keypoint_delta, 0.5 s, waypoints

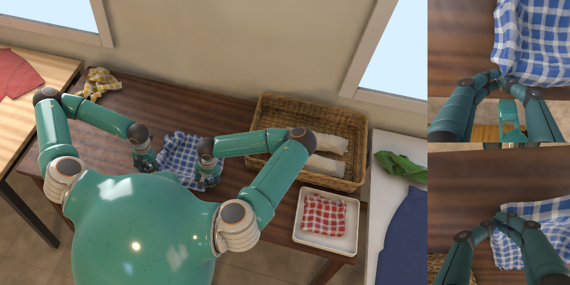R -5 1218 683, 0 100 2, -96 0 26, 0, tips 0 -7 145, 12 3 145, -12 5 147. L -233 1212 736, 1 100 2, 96 0 -29, 0, tips 0 9 146, 12 -4 147, -12 -5 147. Base. Camera 2050, 1 81 58, 100 -2 0

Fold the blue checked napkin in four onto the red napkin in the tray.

R493526475498500495498500495t500504498i500498499m500495498 L493530474498500495498499495t500492497i500505498m500505498
